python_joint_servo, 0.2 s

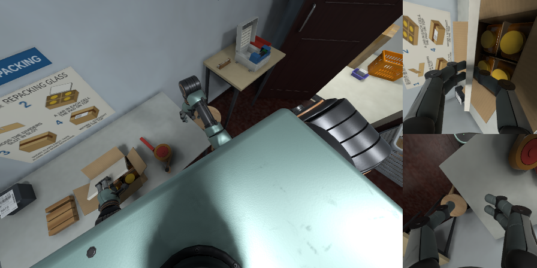R joints 12 -5 102 -4 -112 -70, 473 -213 226, 3 1 -100, 35 94 2, 55, tips 0 -37 146, 12 35 146, -12 35 146. L joints -40 6 123 -17 -30 27, 391 287 206, 82 14 -56, -55 -11 -83, 7, tips 0 12 145, 12 -12 146, -12 -12 146. Torso joints 880. Base. Camera 104 -33 860, 37 -24 -90, -54 -84 0
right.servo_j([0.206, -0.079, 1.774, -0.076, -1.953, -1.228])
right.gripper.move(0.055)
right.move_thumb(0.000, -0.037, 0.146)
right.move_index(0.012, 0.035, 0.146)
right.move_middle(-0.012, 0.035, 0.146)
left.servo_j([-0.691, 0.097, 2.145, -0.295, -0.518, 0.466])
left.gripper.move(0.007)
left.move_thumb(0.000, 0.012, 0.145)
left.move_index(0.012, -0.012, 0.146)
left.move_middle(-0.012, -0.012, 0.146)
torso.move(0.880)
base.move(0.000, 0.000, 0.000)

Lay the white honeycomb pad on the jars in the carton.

right.move_thumb(0.000, -0.037, 0.145)
left.servo_j([-0.673, 0.085, 2.064, -0.326, -0.457, 0.492])
left.gripper.move(0.000)
left.move_thumb(0.000, 0.002, 0.141)
left.move_index(0.012, -0.004, 0.143)
left.move_middle(-0.012, -0.005, 0.143)
